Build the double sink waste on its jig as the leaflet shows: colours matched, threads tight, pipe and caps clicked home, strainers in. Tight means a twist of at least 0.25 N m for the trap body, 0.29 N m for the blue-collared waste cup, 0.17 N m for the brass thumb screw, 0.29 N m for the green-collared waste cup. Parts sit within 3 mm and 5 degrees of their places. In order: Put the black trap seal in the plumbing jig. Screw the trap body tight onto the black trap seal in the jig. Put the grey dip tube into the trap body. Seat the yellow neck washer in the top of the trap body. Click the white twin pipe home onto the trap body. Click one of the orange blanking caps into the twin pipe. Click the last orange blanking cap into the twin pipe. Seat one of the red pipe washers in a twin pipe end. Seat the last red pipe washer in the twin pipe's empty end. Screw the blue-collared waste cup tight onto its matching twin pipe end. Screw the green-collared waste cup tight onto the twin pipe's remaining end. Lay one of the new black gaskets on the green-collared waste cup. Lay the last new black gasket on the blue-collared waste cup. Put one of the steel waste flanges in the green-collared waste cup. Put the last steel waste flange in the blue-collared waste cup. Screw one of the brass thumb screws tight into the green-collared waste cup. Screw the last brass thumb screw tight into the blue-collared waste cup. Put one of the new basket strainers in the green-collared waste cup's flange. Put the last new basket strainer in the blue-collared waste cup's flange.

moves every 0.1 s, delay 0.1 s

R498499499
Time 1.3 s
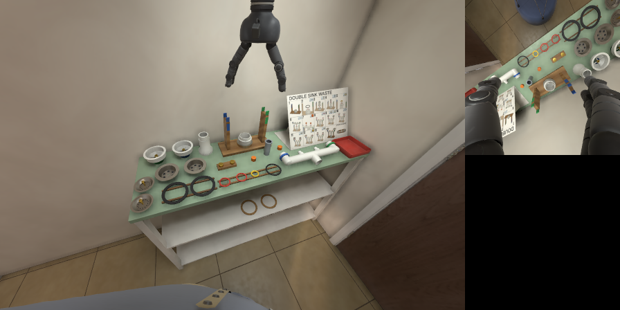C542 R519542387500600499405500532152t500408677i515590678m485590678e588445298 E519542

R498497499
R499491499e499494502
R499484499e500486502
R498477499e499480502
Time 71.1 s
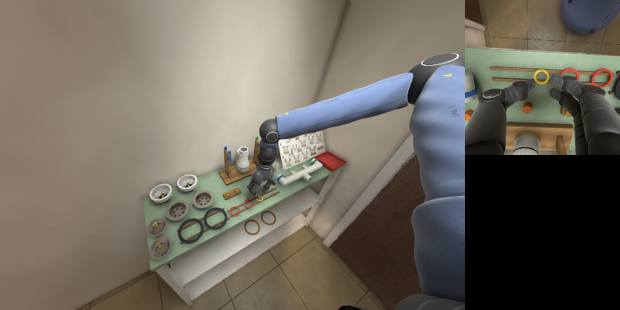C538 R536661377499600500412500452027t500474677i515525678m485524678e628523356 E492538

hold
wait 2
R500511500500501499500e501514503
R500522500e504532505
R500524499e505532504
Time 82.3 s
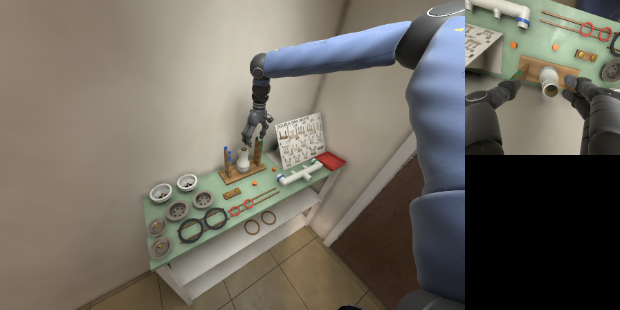C538 R535613426499600501427500431079t500449676i515550678m485550678e617500354 E492538

R543515489501475500500e534507484
R547523490502470500500e536511483
R551530491502465499500e537515482
R553536491502461499500e536518482
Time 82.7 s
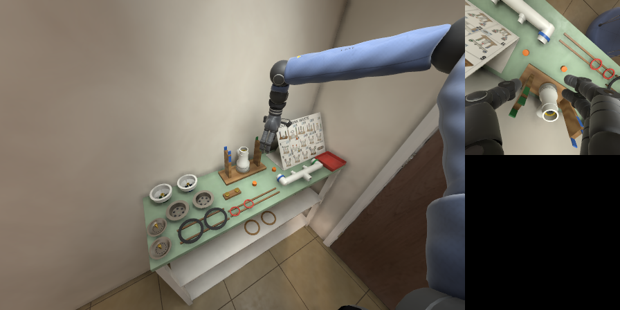C538 R555622422498600502462501408079t500449676i515550678m485550678e633504346 E492538

R552539492503460499500e536520481
R551540492503462499500e538532482
R550539492503465499500e537536482
R548537493502470499500e535540482
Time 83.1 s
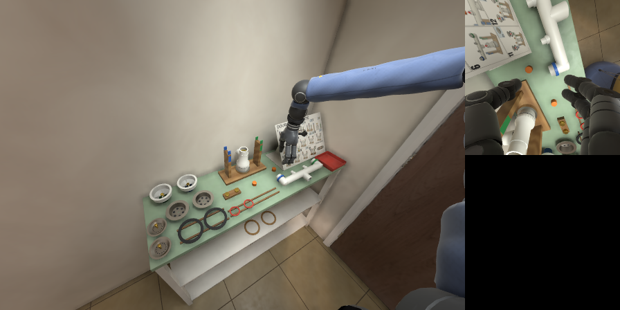C538 R577639419497600504519505402079t500448676i515550678m485550678e649515337 E492538

R543532493502476499500e533545482
R534525494502485499500e525536485
R523516496502493499500
R511507498501497499500
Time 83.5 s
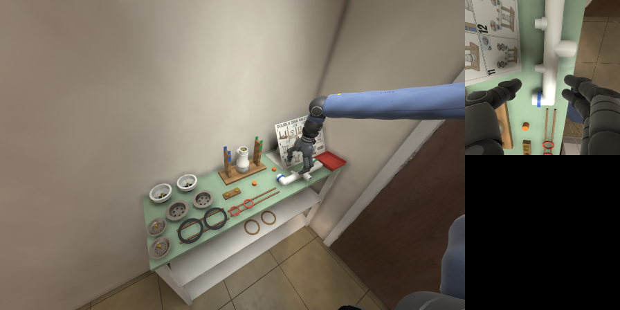C538 R594653416496600505548506412079t500448676i515550678m485550678e659529330 E492538

hold
hold
hold
hold
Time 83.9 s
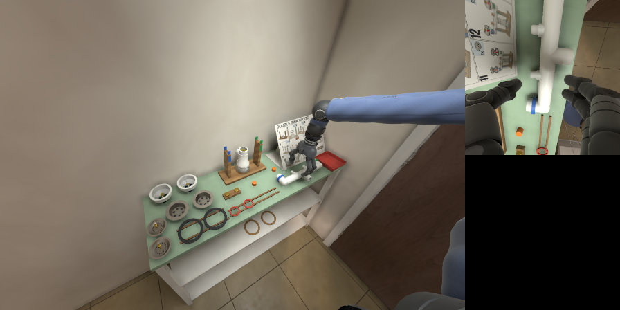C538 R596654416497600506549507413079t500448676i515550678m485550678e660529330 E492538

hold
hold
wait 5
R498510500500501500500e501516503
R497523501e500525506
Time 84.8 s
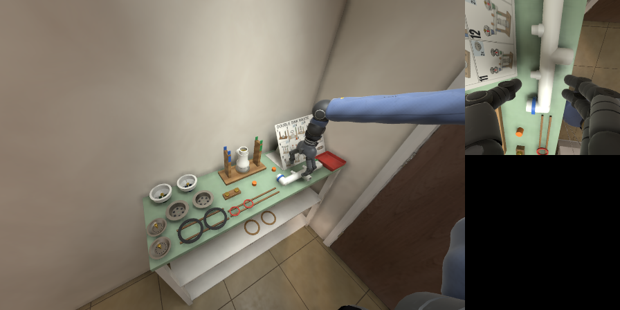C538 R596656417496600506549507413079t500448676i515550678m485550678e660531331 E492538

R499529500e498522507
R499524500
R499519499
R499514499501501500500
